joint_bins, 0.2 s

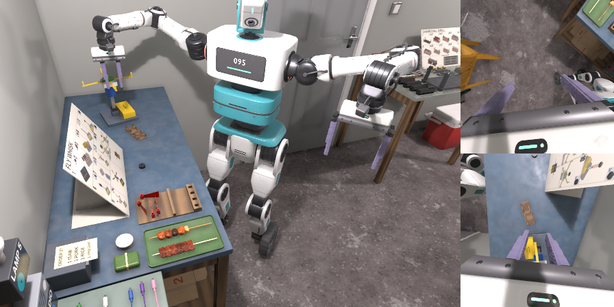R joints 69 115 -62 110 -79 95 -48, 244 -563 258, 0 0 -100, 72 -70 0, 45. L joints 6 109 6 104 111 -97 16, 351 472 325, 0 0 -100, 0 -100 0, 128. Torso joints 394. Base. Camera 1170 453 871, -72 -33 -60, -45 89 5

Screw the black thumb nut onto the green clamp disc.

122 114 123 144 121 114 143 81 127 128 128 128 128 128 128 255 128 128 128 128
